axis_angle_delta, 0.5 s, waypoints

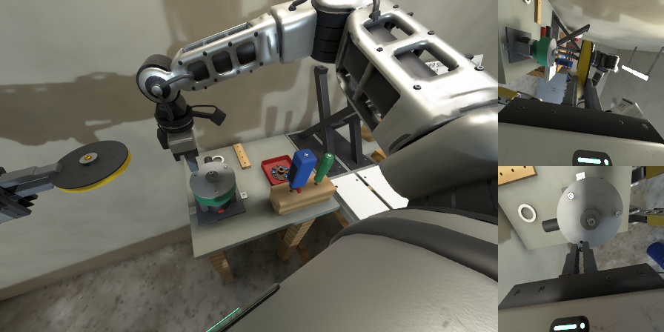R 434 -59 179, 0 0 -100, -99 17 0, 9. L 452 170 260, -8 -100 0, 0 0 100, 13. Base. Head -30 48. Camera 109 -39 497, 58 -33 -74, -50 -87 0

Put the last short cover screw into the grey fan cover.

right position: 0.0 0.0 -1.3; rotation: 0.50 -0.19 -0.85 0.6; gripper: 0.0
left position: 0.0 0.0 0.1; rotation: 0.01 -0.97 0.23 0.3; gripper: 0.0
base: 0.0 0.0 0.0
